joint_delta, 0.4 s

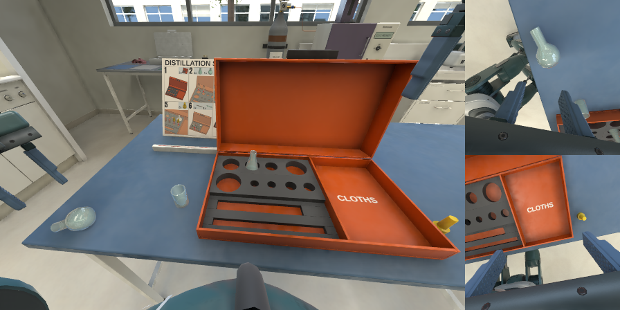R joints -15 136 42 91 -43 104 -149, 379 -296 282, 0 0 -100, 0 -100 0, 110. L joints 147 95 -114 120 -56 113 -75, 267 360 131, -8 -32 -94, 92 -40 6, 49. Torso joints 258. Base. Head 5 38. Camera 115 7 349, 79 7 -61, 9 -100 0

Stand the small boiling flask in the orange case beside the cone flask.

L435603552475502484530500 B500500500 E499500
